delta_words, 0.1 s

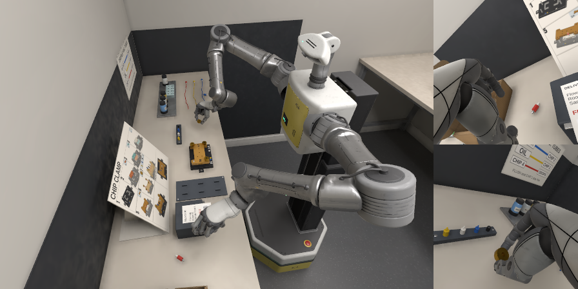R -114 798 1079, -30 95 -2, -76 -23 61, 9, tips 16 33 134, 17 67 135, 7 49 68, -11 46 60. L -51 749 396, -30 94 -16, 83 34 45, 34, tips 14 -16 125, 16 -86 127, 7 -47 80, -11 -43 71. Base. Camera 891, -2 67 74, 100 2 0

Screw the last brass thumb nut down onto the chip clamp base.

R left 6 near 62 tipaway 5 ccw 19 tipright 1 close 9t502517495i502484494m500500500r500500500 L right 0 tipaway 0 open 1t500501500i500500500m500500500r500500500 B500500500
